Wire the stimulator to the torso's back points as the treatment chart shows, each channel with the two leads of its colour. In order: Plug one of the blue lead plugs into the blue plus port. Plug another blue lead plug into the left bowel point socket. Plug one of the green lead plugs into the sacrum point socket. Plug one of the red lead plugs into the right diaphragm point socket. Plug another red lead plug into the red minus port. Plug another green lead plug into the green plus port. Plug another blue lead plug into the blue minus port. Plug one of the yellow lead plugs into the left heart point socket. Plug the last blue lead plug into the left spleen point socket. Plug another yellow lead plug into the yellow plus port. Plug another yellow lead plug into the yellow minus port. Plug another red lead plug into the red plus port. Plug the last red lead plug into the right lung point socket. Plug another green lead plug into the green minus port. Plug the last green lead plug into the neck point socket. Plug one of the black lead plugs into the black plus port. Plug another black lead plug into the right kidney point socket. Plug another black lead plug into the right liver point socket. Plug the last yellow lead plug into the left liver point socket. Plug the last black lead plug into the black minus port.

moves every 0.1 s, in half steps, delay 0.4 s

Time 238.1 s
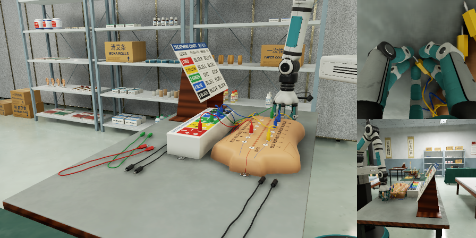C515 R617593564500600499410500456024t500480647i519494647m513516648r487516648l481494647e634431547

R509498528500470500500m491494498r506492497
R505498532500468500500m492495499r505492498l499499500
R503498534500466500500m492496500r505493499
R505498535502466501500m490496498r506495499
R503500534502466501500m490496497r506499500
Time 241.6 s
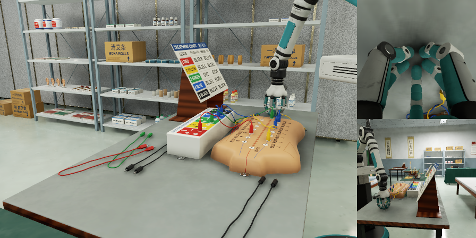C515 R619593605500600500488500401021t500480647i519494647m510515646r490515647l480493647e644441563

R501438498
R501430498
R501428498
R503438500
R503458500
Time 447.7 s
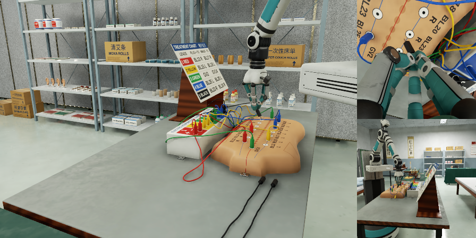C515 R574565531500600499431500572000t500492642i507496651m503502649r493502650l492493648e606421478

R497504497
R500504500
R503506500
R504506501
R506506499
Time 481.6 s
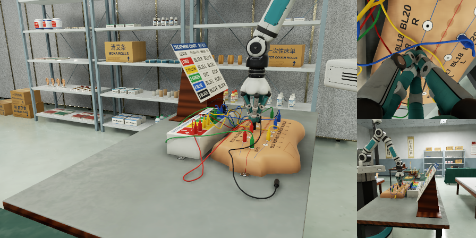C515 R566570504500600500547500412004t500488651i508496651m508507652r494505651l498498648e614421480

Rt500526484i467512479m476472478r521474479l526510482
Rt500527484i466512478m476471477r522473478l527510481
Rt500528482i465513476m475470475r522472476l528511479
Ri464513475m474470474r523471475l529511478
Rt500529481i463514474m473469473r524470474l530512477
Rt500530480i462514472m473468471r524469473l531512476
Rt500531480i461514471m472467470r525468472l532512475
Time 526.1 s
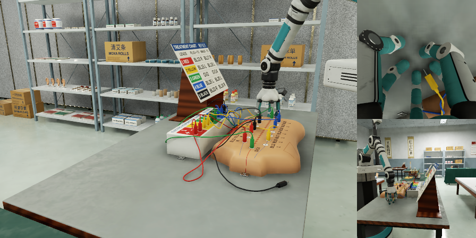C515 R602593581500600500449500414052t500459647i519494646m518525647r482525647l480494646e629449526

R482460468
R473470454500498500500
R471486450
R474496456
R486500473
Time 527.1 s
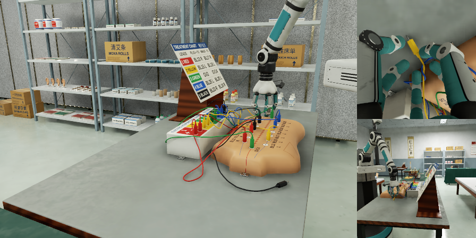C515 R594582568500600500452500412052t500459647i519494646m518525647r482525647l480494646e626438516

Rm495493500r505493500
Rm496494499
Rm497496499
hold
hold
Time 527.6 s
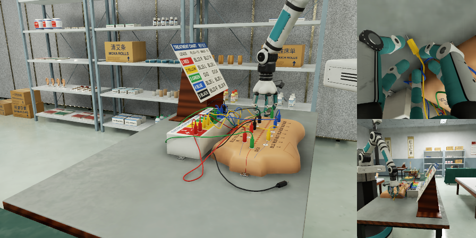C515 R594582568500600500452500412045t500459647i519494646m515521648r486520647l480494646e626438516

hold
hold
R500510497503502500500
R497520497503504500500
R498528496
R501528498501502498500
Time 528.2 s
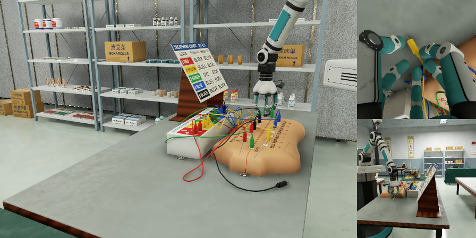C515 R594582568500600500452500412039t500459647i519494646m512516647r488517647l480494646e626438516

R503526500
R503524497
R503518497
R501510498
R502504501
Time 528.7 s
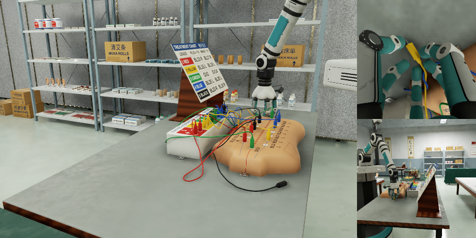C515 R593590568501600501450502414039t500459647i519494646m512516647r488517647l480494646e624443519

hold
hold
hold
Rm498497500r501498499
Rm496495500r504494500
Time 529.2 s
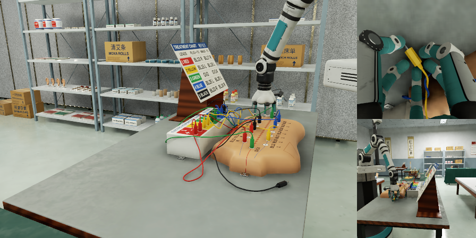C515 R593593568501600502450502414038t500459647i519494646m512516647r488517647l480494646e623445520

hold
Rr503496500
hold
hold
hold
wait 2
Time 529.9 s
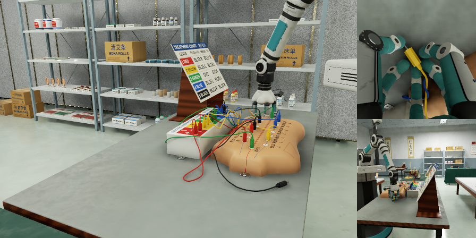C515 R593593568501600502450502414030t500459647i519494646m508511647r491512647l480494646e623445520

R504484498
R506472499
R506478499
hold
hold
hold
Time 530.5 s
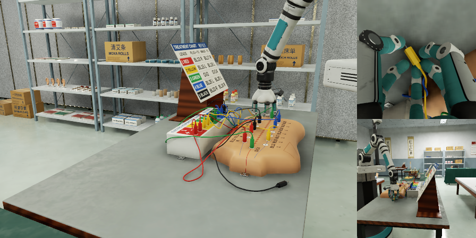C515 R593590568501600502450502414030t500459647i519494646m508511647r491512647l480494646e624443519

Rt500501500r501499500
R503496500t500504500i497501500m498497500r503496500l503501500
Rt500506500i496501500m497496500r503495500l504501500
R503496500t500506500i495501500m497496500r504495499l505501500
R503494500t500506500i495501500m496495500r505494501l505501500
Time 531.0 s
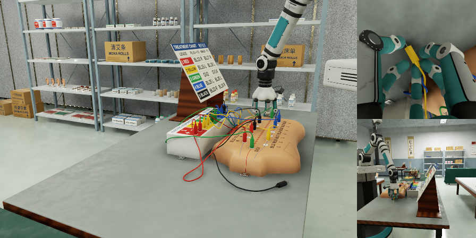C515 R594589568501600502450502414030t500459647i519494646m508511647r492512647l480494646e624442519

R503492500t500506500i495502500m495494502r505494501l505502500
R503492500t500506500i495502500m495494501r505494500l505502500
R503490500t500506500i495502500m494493499r505493498l505502500
R503486500t500506500i494502499m494493496l506502499
R503480500t500506500i497502499l502501499
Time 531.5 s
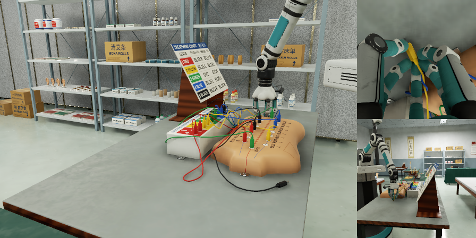C515 R594588569501600502450502414017t500468647i514495647m506507649r495507650l486495647e624442518

R501472498t500506500i498502498r504497498
R497456495499500502500t500506500l502502498
R490440490497500503500t500506499
R484426485t500507497i488506494m491490494r509490494l512505494
R481420476497502500500t500517490i473511482m480476480r520475480l527510482
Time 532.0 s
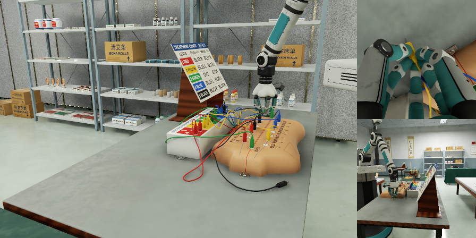C515 R594584569501600502450502414008t500477647i512494648m505504650r495504650l487494648e625439517

R474422466497514500500t500526482i462514468m472464464r528464463l538514467
R473430454500530500500t500527481i461516463m470463459r530462458l540515463
R470440445500546500500i464515465r528464460l537512465
R469450436500556500500t500522484r527465461
R470458429499560502500r525466462
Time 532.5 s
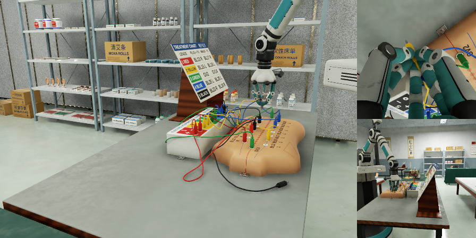C515 R589565563500600500446500416002t500482645i507494646m505501649r497502649l491497647e628427507

R472464423499562502500
R480472420497562500500
R486480422498556499500
R494490451500534500500t500497502i498510498m488501498r502495498l504500498
R500496484499512502500t500508496i483515486m477487485r512481485l519504487
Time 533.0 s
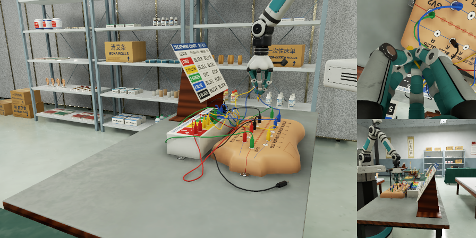C515 R580552545500600501411500454001t500486644i506489646m510497649r501500647l491498646e629417493

Rt500516489i471519473m468475470r520469470l529506475
Rt500514491i473517477m471476474r518471474l527505479
hold
R503498497
R503496471500518500500
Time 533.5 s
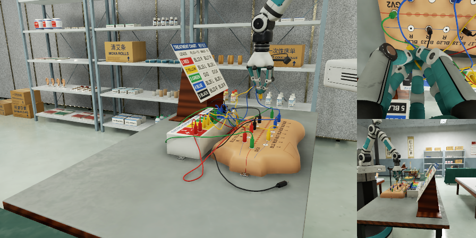C515 R578550535500600500402500480003t500486643i507490646m512499649r502502648l492501645e630413487

R502496434500544500500
R501496413500558500500t500514491m469476473r517470473l527504479
R504500410500560500500t500516489i470518473m467473468r519467468l530505475
R504506413500560500500t500519487i467518468m465470463r521464463l533505470
R505514414499562502500t500520486i465519466m463468460r522463460l535506468
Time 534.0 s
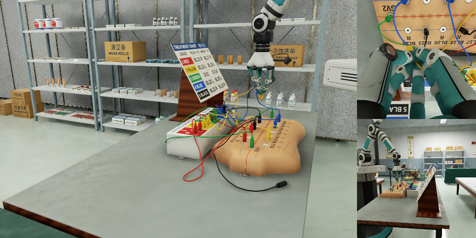C515 R578549526500600500400500501004t500486643i507490646m512498650r503503648l492502645e631412483

R506534430499560502500i465519465
R504558451500558500500
R503564474500548500500
R503552490499532502500t500520486m462468459
R504530498499518502500
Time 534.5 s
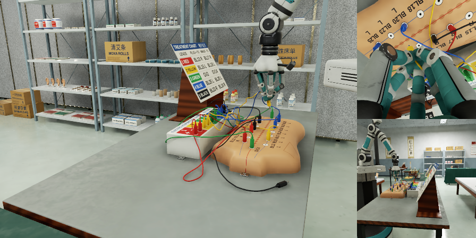C515 R578555504500600501417500555005t500487643i507490646m514498650r505502647l493502644e631409475

Rt500517489i469517471m464472466r517466468l530504475
Rt500513492i474516478m467477474r514471476l524502481
hold
hold
hold
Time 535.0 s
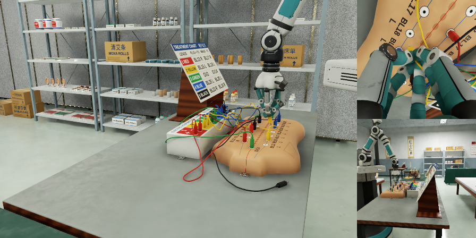C515 R578565502500600500430500572006t500487643i507490646m514498650r505502647l494503644e623414478

hold
R500500490
R501502483
R501506480
R501508480
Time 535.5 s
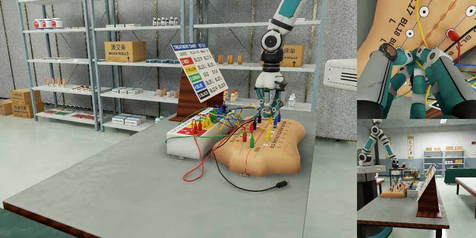C515 R578565502500600500430500572007t500487643i508490647m515498650r506502646l495503643e623414478

R501512480
R501514480
R500508487
hold
hold
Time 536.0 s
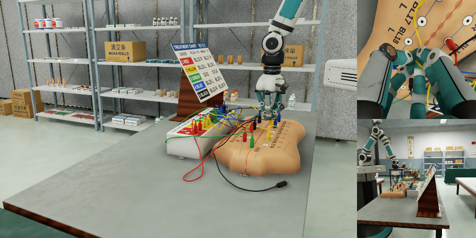C515 R578568497500600500430500572007t500487643i508490647m515498650r506502646l495503643e621415476

R503500497
R502500494
R501500496
R501500498
R502504501
R503506503
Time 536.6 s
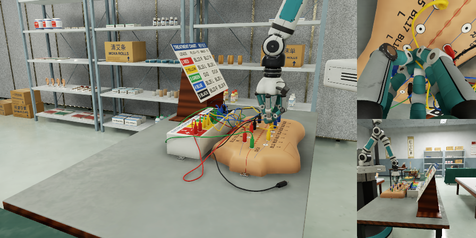C515 R578569495500600500430500572007t500487643i508490647m515498650r506502646l495503643e620415476

R504506501
R504506501
R509504502t500514492i471517476m465475472r514470474l524503481
R513504503t500516489i468518471m463472466r516467469l527503477
R515504504t500519487i466518467m460470462r518465465l530504473
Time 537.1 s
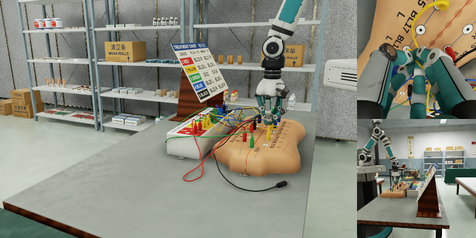C515 R578570495500600500430500572008t500487643i508490647m516498650r506502646l495503643e618416476

R516504505t500520486i464519465m459469459r518464463l531505472
R516504505
R516506505r517465463l530505472
R513512503
R509516502
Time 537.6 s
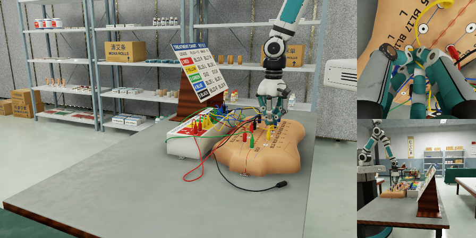C515 R579570496500600500430500572009t500487643i508490647m517497649r508500645l496502642e619416477

R507518501i465519465
R506522499
R506522502
R506522502
hold
